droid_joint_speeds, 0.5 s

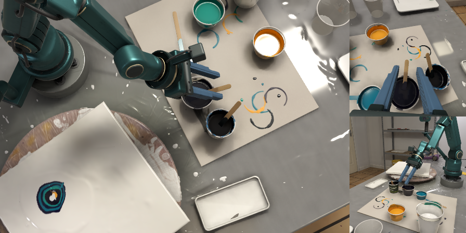R joints -4 17 137 -43 -21 -155, 363 52 93, 62 28 -73, 43 -90 1, 36. Camera 370 -212 873, -8 22 -97, 94 34 0

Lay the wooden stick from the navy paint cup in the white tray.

[-0.08, 0.23, -0.14, 0.25, -0.05, -0.20, 0.66]
